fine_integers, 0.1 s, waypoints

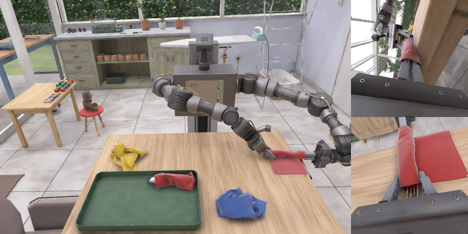R 476 298 21, -3 70 -71, 100 4 0, 46. L 479 440 8, 3 -100 3, 1 -3 -100, 6. Base. Camera 1459 -66 756, -88 -7 -48, -6 100 -4
47552,29844,2051,-17254,-17878,-7064,4646,47924,43985,802,-297,21640,-22399,561,0,0,0

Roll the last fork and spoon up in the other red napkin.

47616,29898,2007,-17273,-17861,-7038,4107,47956,44037,885,-302,21606,-22434,499,0,0,0
